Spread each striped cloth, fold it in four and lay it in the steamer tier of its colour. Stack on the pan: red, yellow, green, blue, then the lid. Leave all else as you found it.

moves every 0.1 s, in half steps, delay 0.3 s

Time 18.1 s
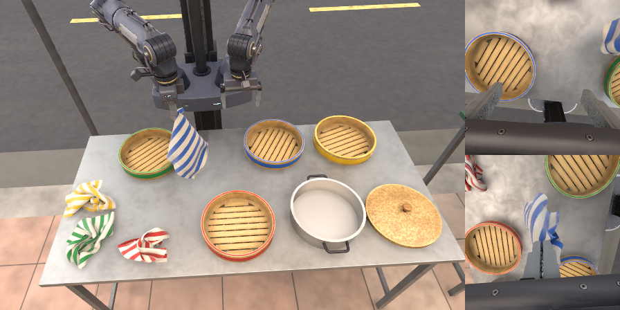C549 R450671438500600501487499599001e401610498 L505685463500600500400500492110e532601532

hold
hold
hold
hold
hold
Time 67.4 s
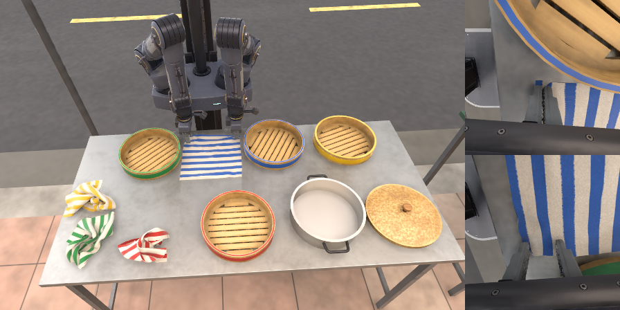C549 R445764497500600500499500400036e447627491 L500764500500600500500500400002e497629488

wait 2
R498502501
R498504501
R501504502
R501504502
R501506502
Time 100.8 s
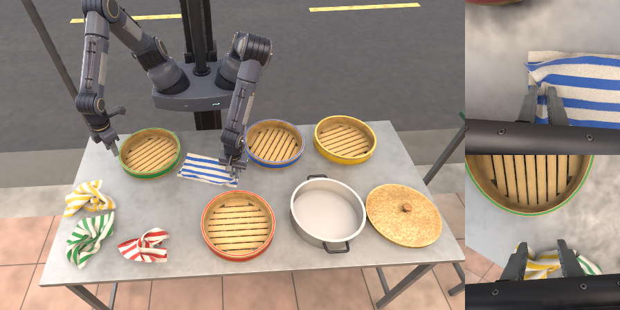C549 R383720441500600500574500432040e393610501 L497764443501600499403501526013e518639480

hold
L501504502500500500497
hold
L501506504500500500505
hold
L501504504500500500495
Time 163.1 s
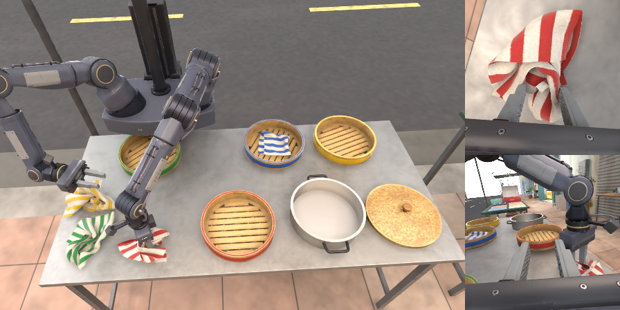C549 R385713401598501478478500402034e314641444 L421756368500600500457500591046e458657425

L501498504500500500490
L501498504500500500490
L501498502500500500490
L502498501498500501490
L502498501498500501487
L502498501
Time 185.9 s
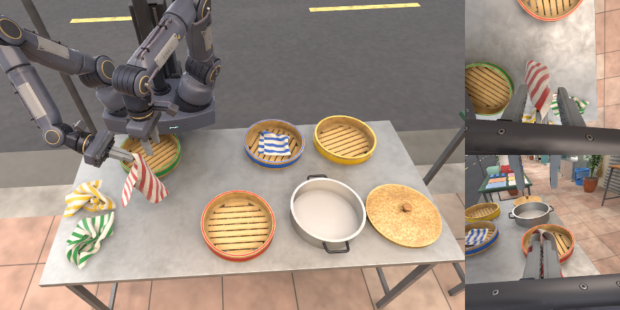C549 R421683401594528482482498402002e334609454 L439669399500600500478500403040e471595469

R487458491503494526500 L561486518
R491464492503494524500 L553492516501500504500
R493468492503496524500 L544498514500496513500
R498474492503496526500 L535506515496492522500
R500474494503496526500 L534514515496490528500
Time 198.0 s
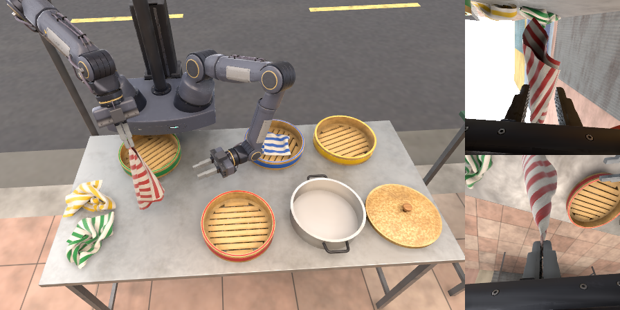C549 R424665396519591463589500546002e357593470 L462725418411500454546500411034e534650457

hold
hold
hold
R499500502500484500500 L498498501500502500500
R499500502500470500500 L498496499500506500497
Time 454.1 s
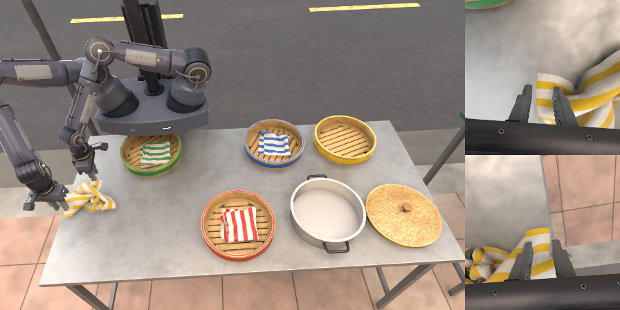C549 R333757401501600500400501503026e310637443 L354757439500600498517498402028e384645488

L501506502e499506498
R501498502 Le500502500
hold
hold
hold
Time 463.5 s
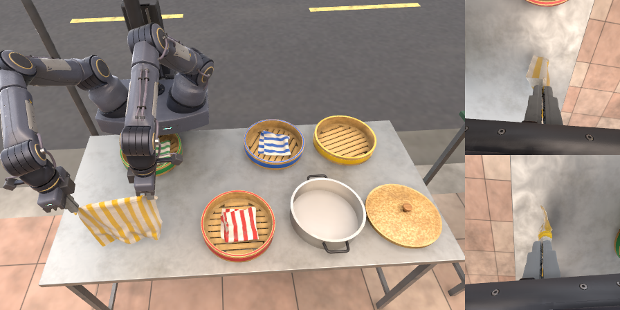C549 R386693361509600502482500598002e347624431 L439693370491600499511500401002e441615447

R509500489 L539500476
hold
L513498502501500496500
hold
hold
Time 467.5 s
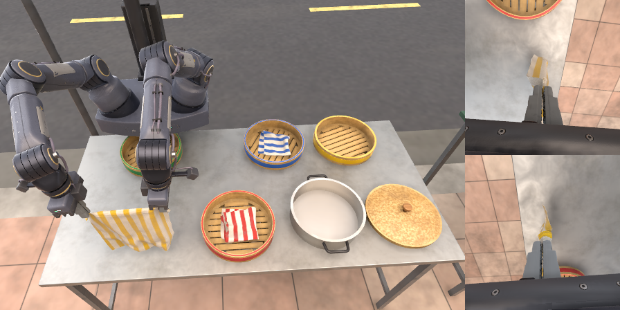C549 R393693358510599501491500600002e352628427 L448693361490599499507500400002e448622440

hold
hold
hold
hold
hold
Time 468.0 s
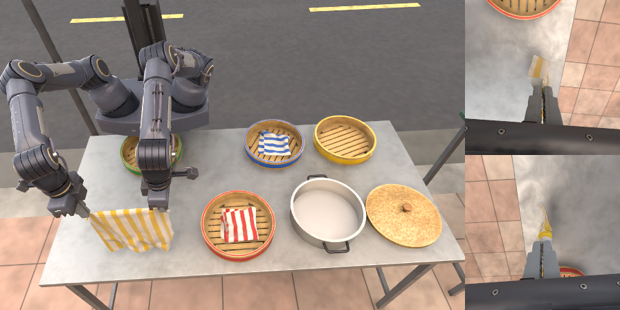C549 R393693358510599501491500600002e352628427 L448693361490599499507500400002e448622440

hold
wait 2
R487498500500502506500 L512498505
R489498499500504506500 L510498505500498494500
L511498503
R488498501499502504500
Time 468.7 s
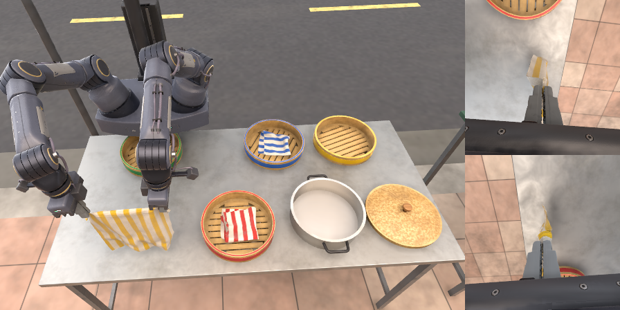C549 R393693358510599501491500600002e352628427 L448693361490599499507500400002e448622440

hold
hold
R487500500
hold
hold
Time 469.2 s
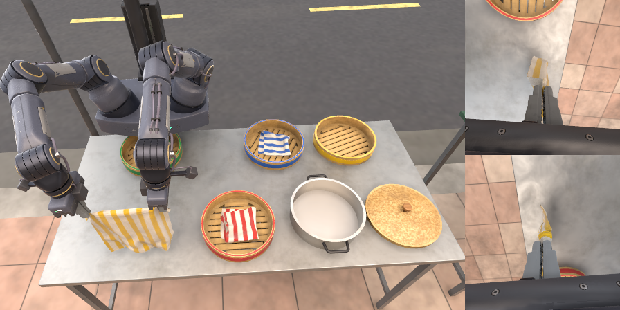C549 R394693358509600501493500600002e353628427 L448693362491600499507500400002e447622440

hold
hold
hold
hold
hold
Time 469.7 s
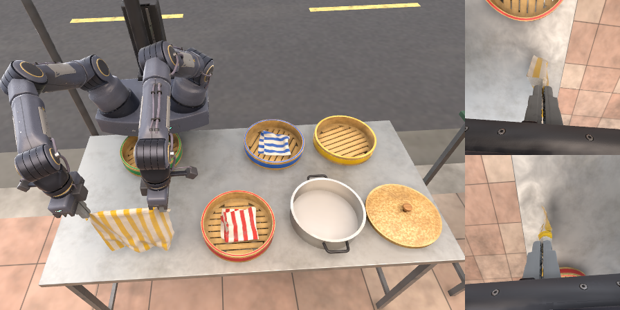C549 R394693357509600501493500600002e353628427 L448693362491600499507500400002e447622440

R485498535 L505498538
R481498570 L498500573499498498500
R479496585 L495496589e479440562
R482500582 L497498582
R483502578 L498502578
R484502575 L497502576
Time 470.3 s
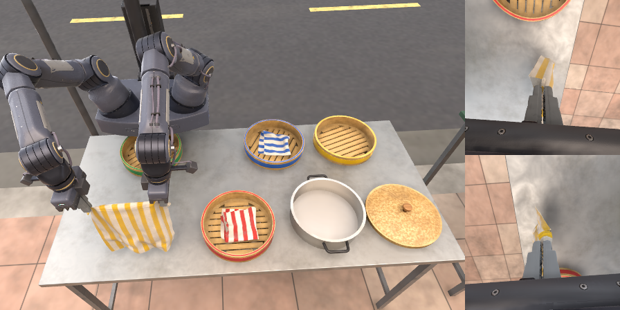C549 R393693365508600501493500600002e348622432 L447693369491600499508500400002e445615446

R484502573 L496500574
R485500571 L496500572
R487500568 L495502570
R487502568 L495502570
R486502567 L496502566
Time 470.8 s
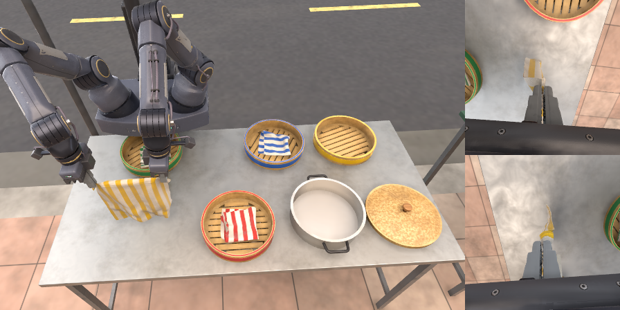C549 R390693387508600500493500600002e338609447 L444693391491600499508499400002e443600465

R487502564 L496502564
R489504564501498502500 L496502564
R489504562 L495504562
R488504560 L496504559
R489504555 L496504557e502486537
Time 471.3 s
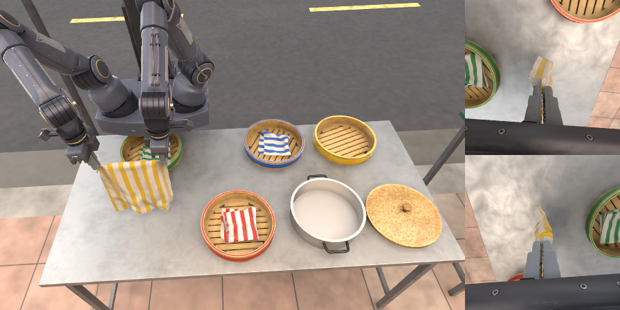C549 R388694405508600500493500600002e335602458 L441694409492600499508500400002e445594478

R489504555 L495504556e502488537
R488506553 L497506553
R490516553 L498516551
R491526548 L497524549
R490536545 L496536545
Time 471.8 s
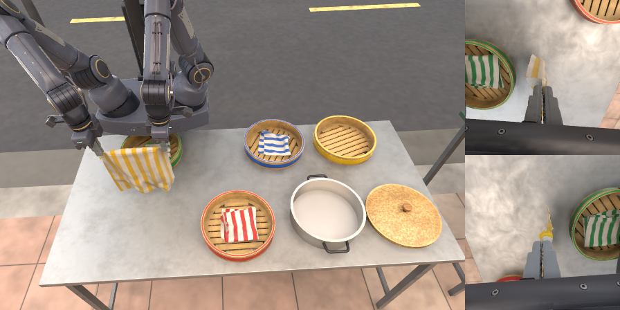C549 R386695418508600500492500600002e333598466 L439695422492600499508500400002e447590486

R489538541 L497540540
R493526527 L501526527
R495510512
hold
L503500503
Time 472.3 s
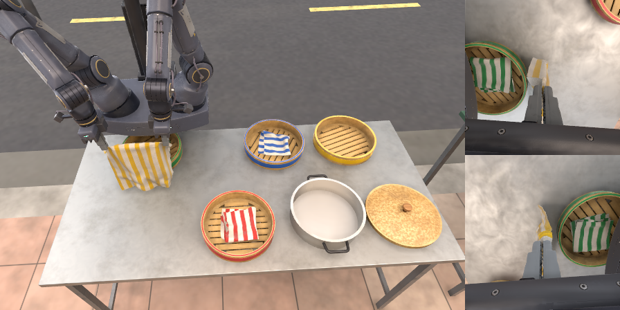C549 R385703431508600501492500600002e333597471 L438703435492600499508500400002e447589491

hold
R499506498 L501506498
R506518492500500500500 L500516487502500499500
R507518481 L502516479
R505512474 L503510474
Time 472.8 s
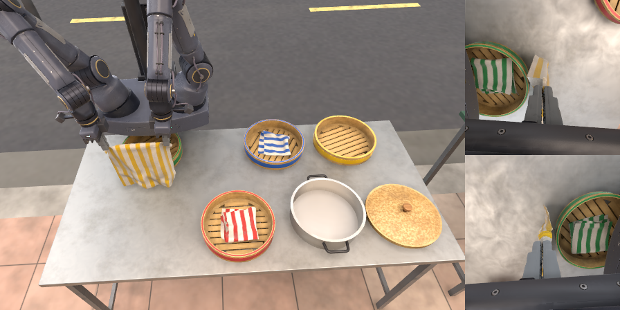C549 R385704431508600501492500600002e333597470 L438704435492600499508500400002e447590490

R504506472 L504506470
R503502468 L505502465
R504500463 L506502463
R505502461 L508502462
R505502461 L506502463
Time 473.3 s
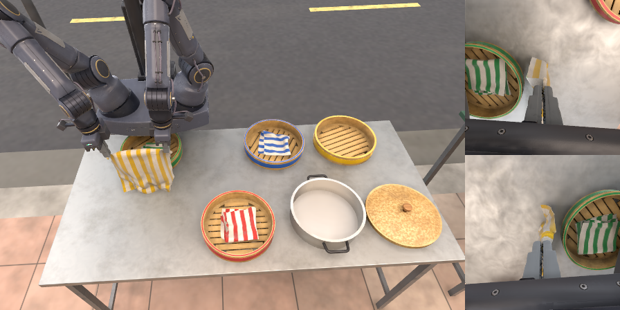C549 R386707424508600501492500600002e334600462 L438707428492600500508501400002e444592481

R504502463 L506502465
R503506468 L505506467
R504508470 L506508469
R504512470 L506512469
R504516472 L504516472
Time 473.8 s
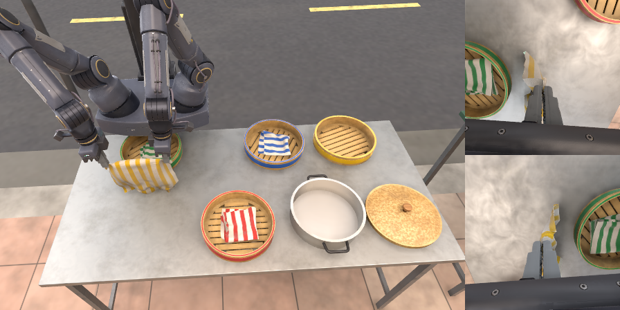C549 R387708413508600501492500600002e335604455 L440708417492600500508501400002e442596473

R502520472 L505520474
R502524472 L505524474
R503528474 L505528474
R503528474 L505528474
R503530474 L505530476
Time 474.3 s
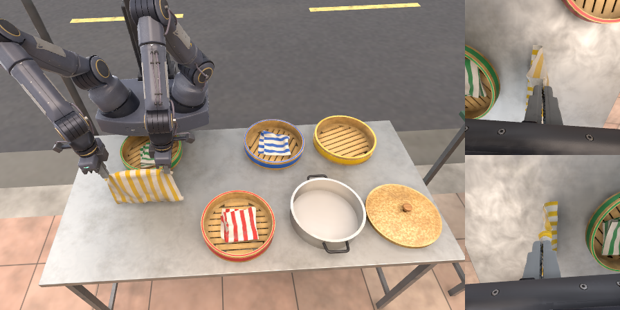C549 R388713405508600501492500600002e337609447 L441713409492600500508501400002e441601465

R503532476e503532468 L505532476
R503534474 L505534476
R503532474 L505534476
R503534474 L505534476
R503532476 L505532474
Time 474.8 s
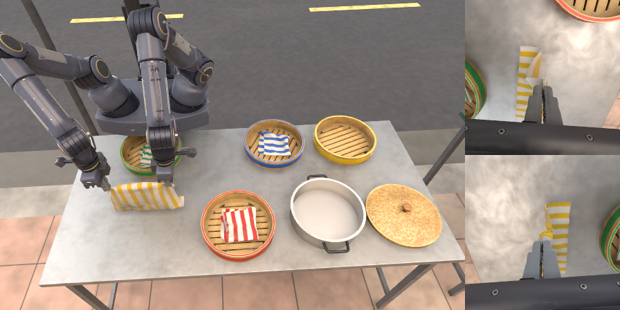C549 R389722397508600501492499600002e339617439 L441722401492600500508501400002e440608455

R503532476 L505532474498500501500
R503530474 L505532474
R502530472 L507530473
R502528472 L507528473
R502528472 L505528474
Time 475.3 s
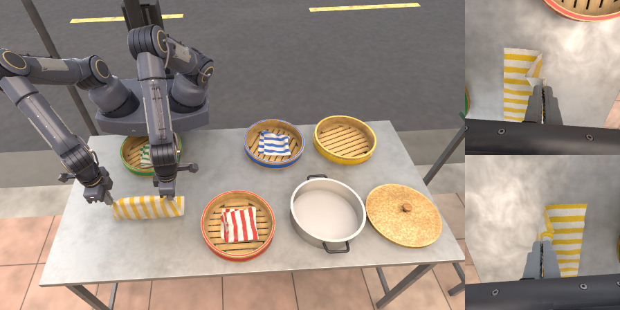C549 R390731389508600501492500600002e341625431 L442731393492600500508501400002e440617446

R502528472 L505528474
R502528472 L506528471
R503528474 L506530471
R502530472 L507530473
R502530472 L507530473
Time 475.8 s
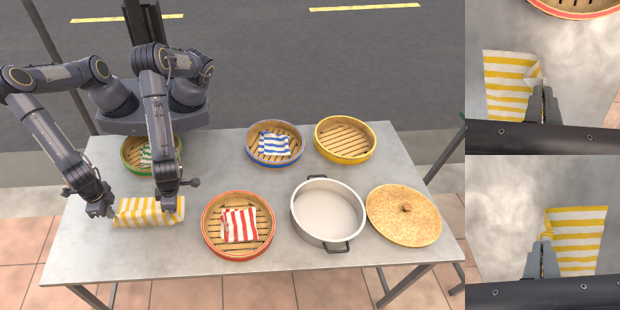C549 R391740381508600501492500600002e344634426 L443740385492600500508500400002e441626439

R502530472 L506530471
R502530472 L506530471
R502532470 L506530471
R502530470 L507530473
R502530472 L507532473
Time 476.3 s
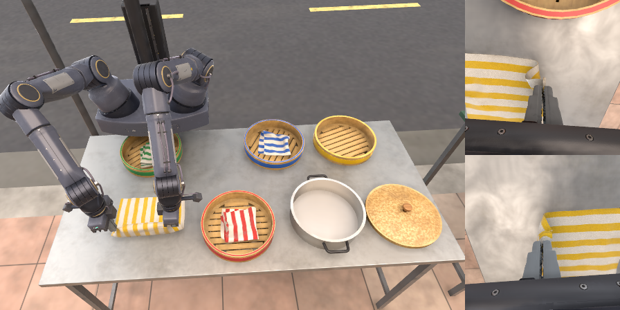C549 R392749373508600501492500600002e347644421 L444749377492600500508500400002e442637432

R502530472 L506532471
R502532470 L506532471
R502532470 L506530471
R503520480 L505520482
L505508494
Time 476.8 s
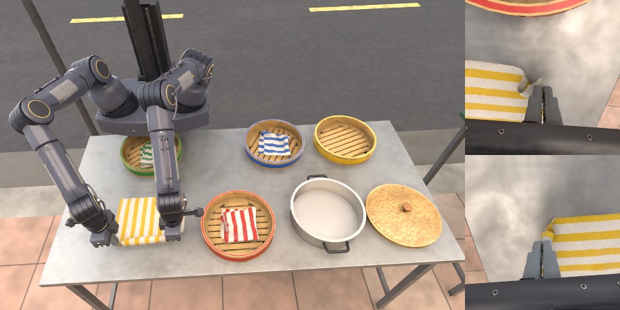C549 R393758365508600501492500600002e351656417 L445758368492600500508500400002e444649427

hold
L502496501
R498498501
hold
R499498498500500500514 L502496499500502500514
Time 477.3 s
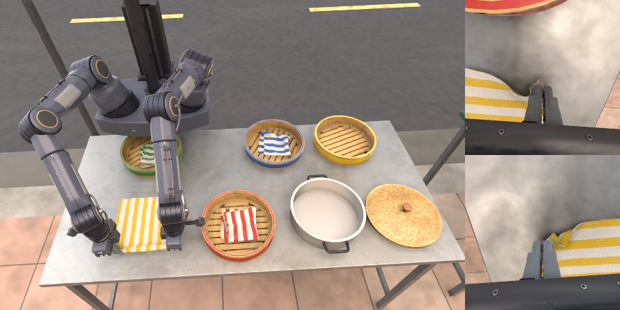C549 R393762361508600501492500600002e353660416 L446762365491600500508500400002e445654426

R503496495 L502494493
R504498491499500498516 L503496489500500500516
R502500487 L504498486
R503502480 L502502479
R504502472 L506504471
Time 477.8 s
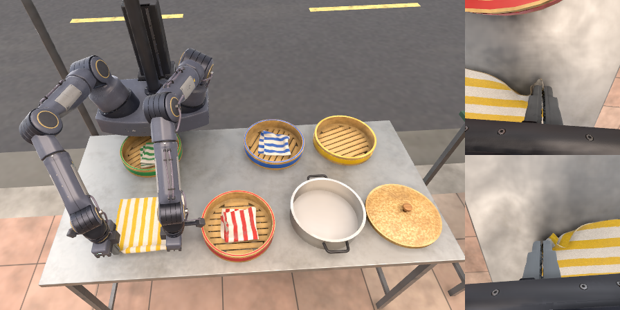C549 R394762360508600501492500600002e354662416 L446762364491600500507500400005e445655426

R503504466 L509504468
R502502464 L511502468
R500496473 L507496473
R500486485500500500503 L504486486
R501476498498500501504 L501476498498500501504
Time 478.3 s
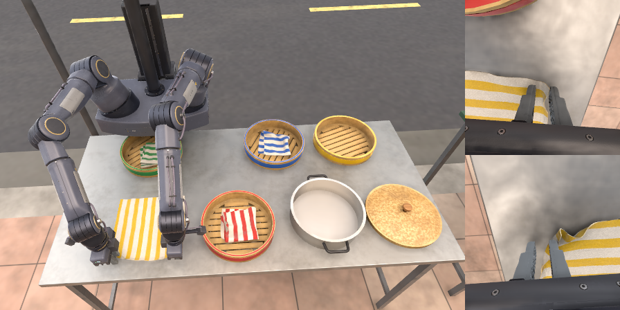C549 R394763352509600501492500600018e359670415 L448763356491600500507501400018e449665424

R501468502 L498468501
R499466502500500500507 L499466502500500500506
R500468506 L500468506
R500470513 L500470513500500500505
R497468520 L497468520
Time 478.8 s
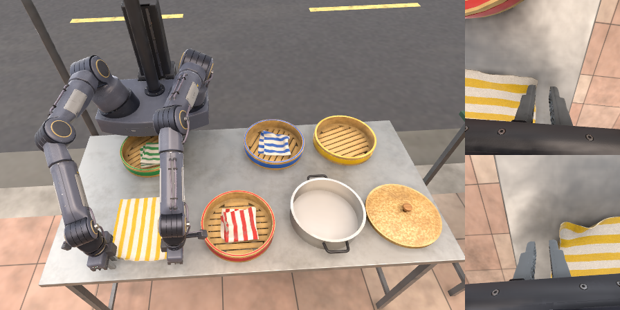C549 R394759349509600500492500600018e360669415 L448759353491600499508500400018e450665423

R497468524500500500505 L497468524
R496470528 L498468528e479460512
R495470533 L497470534499500498505e479454514
R496468537 L495468539e486448517
R497472532 L495474533e492460515
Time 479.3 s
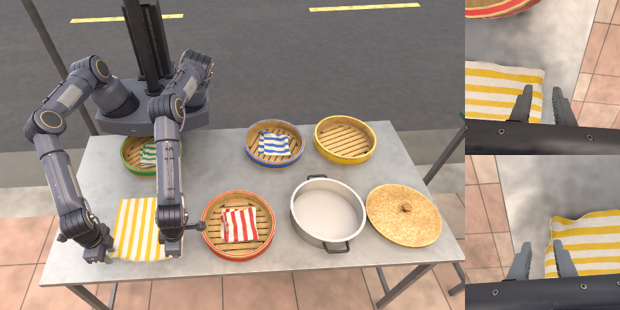C549 R394750353509600501492500600030e354658416 L448750357491600499508500400027e447651426

R499486519 L499486517e497486505
R500498506500500500503 Le500502500
hold
hold
hold
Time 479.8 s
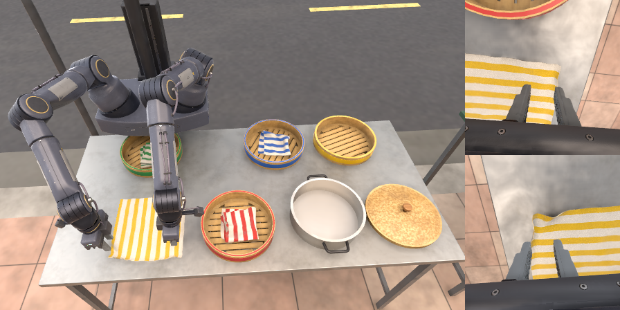C549 R393744360509600501492500600030e350650418 L447744364492600499508500400032e444642429

hold
hold
hold
R498516492501500504500 L500518492501500498500
R496534485500500508500 L499536482503500495500
R495542483500500508500 L498544480502502493500
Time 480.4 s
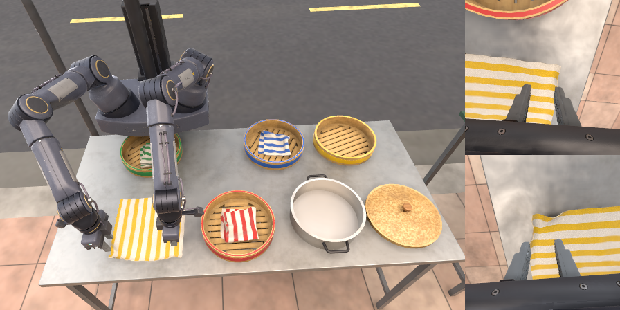C549 R393744359509600501492500600033e350650418 L447744363492600499508500400032e444642429

R496538487500502508500 L497540482500500494500
R496534493500502508500 L497536490502500493500
R497532497500500508500 L500534494502500493500
R498530499 L501530498
R500528500 L501528502
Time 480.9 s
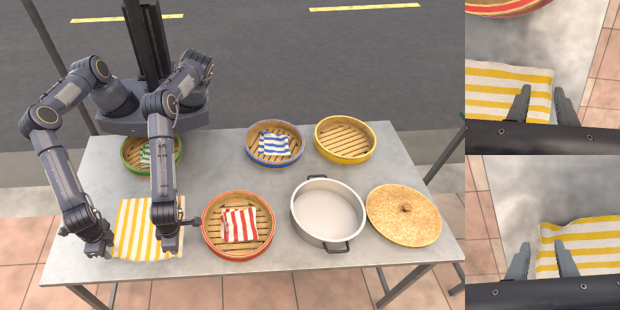C549 R391754356502600502493499600033e357660416 L446754359497600501507502400032e443657426

R501526502500500500500 L501526502
R501522502 L501522502
R501514504 L501514504
hold
hold
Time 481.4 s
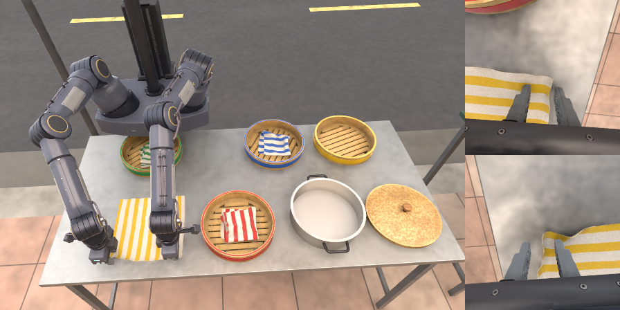C549 R391762355499600502493498600033e359666415 L446762358499600502507502400032e444664425

hold
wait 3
L498496501
hold
hold
hold
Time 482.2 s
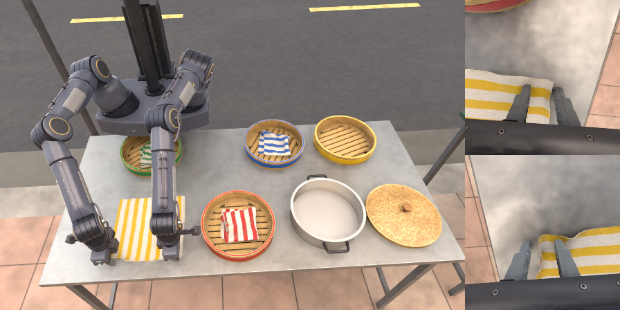C549 R391763355499600502493498600033e359667415 L446763358499600502507502400032e444665425

R501500502 L501500504
R501502502 L501502504
R499504502 L501504502
R499504502 L501506502
R501506502 L501506504
R501504502 L501504504
R501506504 L501506504
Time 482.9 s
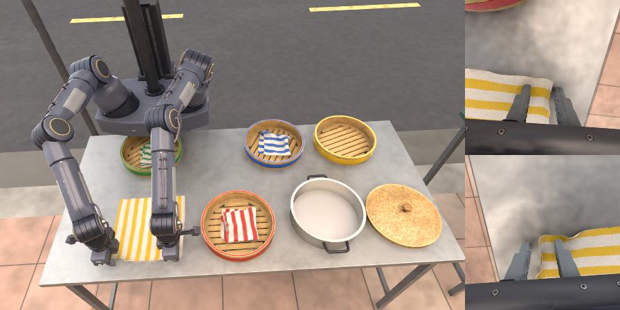C549 R391764355499600502493498600033e360668415 L446764358499600502507502400032e444666425

hold
hold
hold
hold
R501504504500500500500
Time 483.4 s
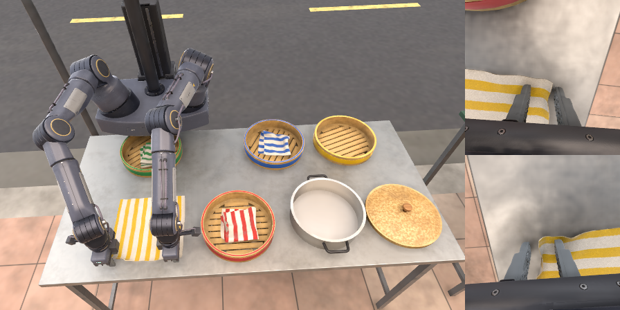C549 R391765355499600502493498600033e360668415 L446765358500600502507502400032e444666425

R499504504502500499493 L501506504500500500494
R500504508 L500506508
R501504510500500500487 L501504510500500500488
R499502511 L500504513
R498504509500500500491 L499504511500500500494
R499504511 L499504511
R499504511500500500495 L501504510502500501495
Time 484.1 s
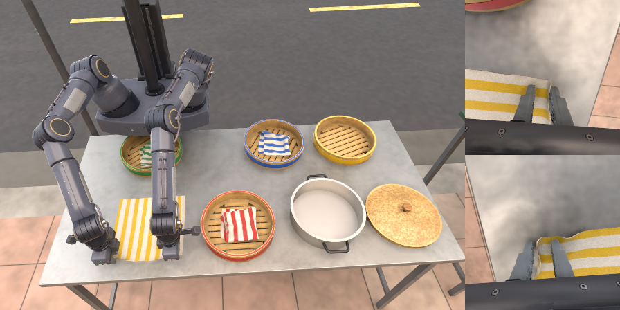C549 R391765356499600503493497600019e359668415 L446765359500600502507502400020e443665425

R499504511 L500504513
R501504510500500500495 L499504511500500500495
R500504513500500500495 L499504511500500500495
L501504510
hold
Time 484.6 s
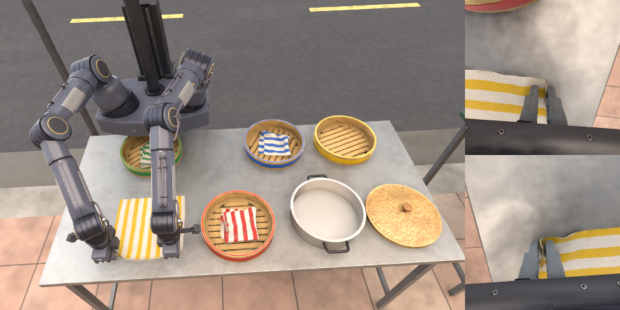C549 R391765358500600503493497600002e358666415 L446765361500600503507503400002e443663425

hold
hold
L501506504
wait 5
R499506504 L501504504
hold
hold
L501506504
R499504504
hold
hold
R499506504
L501504504
hold
R499504504
L501506504
hold
hold
R499506504
hold
L501504504
hold
L501506504
R499504504
hold
hold
hold
R499506504 L501504504
hold
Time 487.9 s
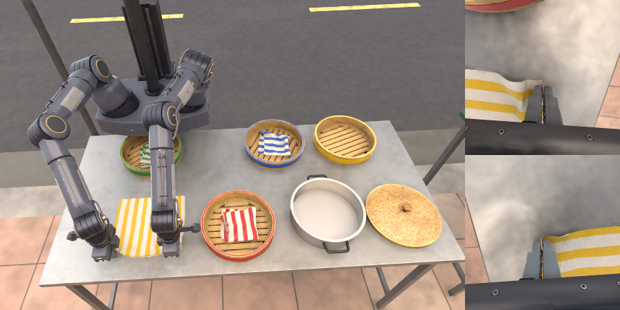C549 R391765359500600503493497600002e357665415 L446765361499600503507503400002e442663425

hold
L501506504
R499504504
hold
hold
R501506504
hold
L501504504
R499504504
L501506504
hold
hold
R501506504
hold
hold
R499504504
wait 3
R500488508 L501488510
R500472515 L500472515
R499462517 L499460517
R499462517 L499460519
R499466519 L500464521
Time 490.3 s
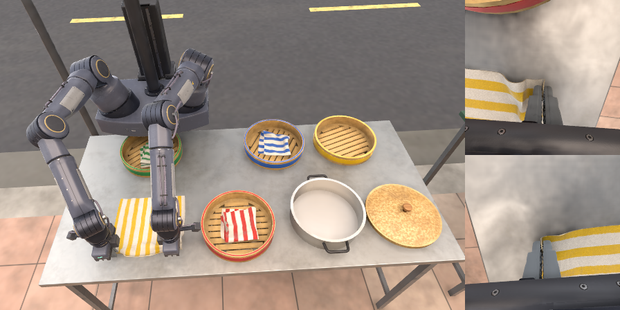C549 R391762360500600503493497600002e356662416 L446762363499600504507504400002e442659426

R500468521 L500466521
R500470523 L498470523498500501500
R499470525498500501500 L499470525496500499500
R498470528496500499500 L498470530496500499500
R498472530496500499500 L499470534496500499500
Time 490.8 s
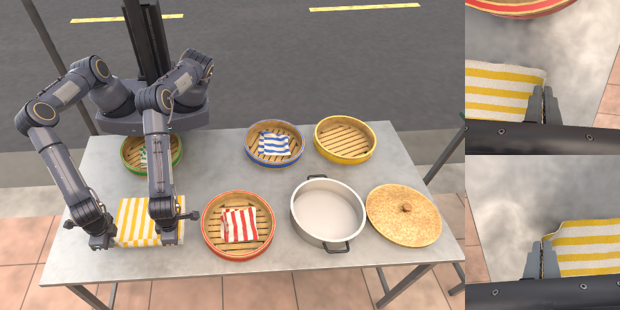C549 R390753365500600503493497600002e353652418 L445753368499600503507503400002e440647429

R499476534496500499500 L498474536496500499500
R499480534496500499500 L497480534496500499500
R497482534496500501500 L500484535496500499500
R497488534496500501500 L500488535496500499500
R499494534494500500500 L499494534494500500500
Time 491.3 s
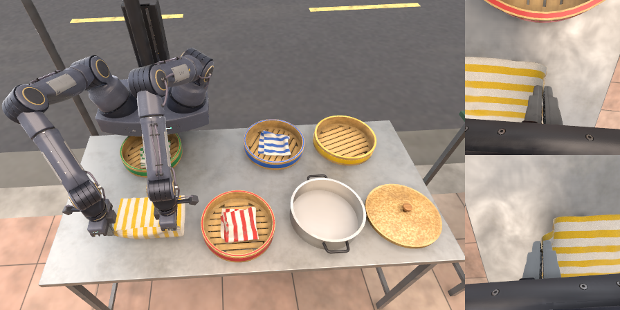C549 R390746373500600499493501600002e348641422 L445746376500600498507498400002e437634435

R499498532493500498500 L497498534494500500500
R499498532494500500500 L497498534494500500500
R497498534492500500500 L497500534492500500500
R499498534491500498500 L499500534492500500500
R499498532492500500500 L498498536491500498500
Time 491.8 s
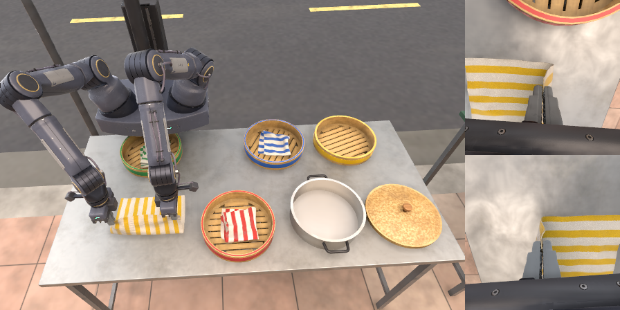C549 R389745381500600493493507600002e347633425 L444744386500600492507492401002e436626441

R499498532494500500500 L499498532491500498500
R499500532494500500500 L499500532494500500500
R499502532492500500500 L499504532494500500500
R501506531491498498500 L499508532494500500500
R499512532493498498500 L499512534494498500500
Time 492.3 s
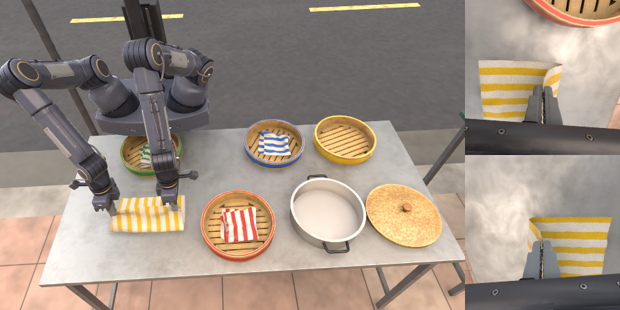C549 R389745390501599486493514599002e349626429 L444744394501599485507485401002e436620445

R498518530494500500500 L499518532492498500500
R500522529494500500500e557490502 L498524530492500500500
R501526531494500500500e605484511 L500524529494500500500
R501526531e660486527 L500524527494500500500
R499522525494500500500e677502536 L499524525494500500500
